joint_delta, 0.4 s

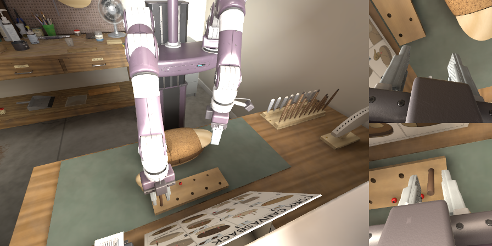R joints 11 69 23 44 2 37 -11, 605 -286 88, 14 0 -99, -2 -100 0, 34. L joints -27 62 -8 81 0 45 -95, 512 -44 210, 0 1 -100, -84 54 0, 59. Torso joints 859. Base. Camera 869 -335 644, -69 32 -65, 39 92 4

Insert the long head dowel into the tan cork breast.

R500501499499501502499466 L500500500499500500500500 B500500500
